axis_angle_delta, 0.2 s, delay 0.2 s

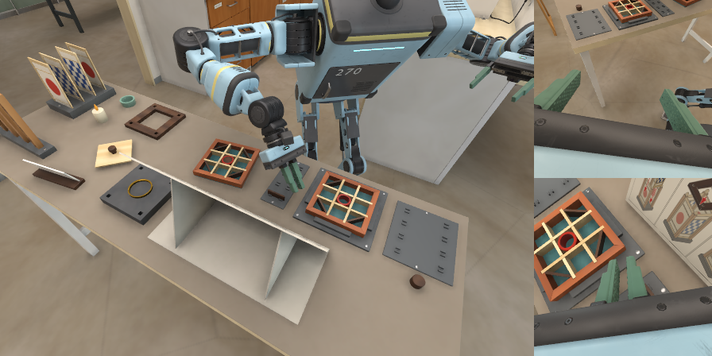R 537 -341 73, 63 30 -72, 43 -91 0, 12. L 369 297 199, 36 -78 -52, -93 -32 -17, 110. Base. Camera 970 -506 623, -65 12 -75, 17 98 1

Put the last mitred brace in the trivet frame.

right position: -3.0 -5.0 -0.4; rotation: -0.03 -0.01 1.00 15.9
left position: 0.0 0.0 0.0
base: 0.0 0.0 0.0
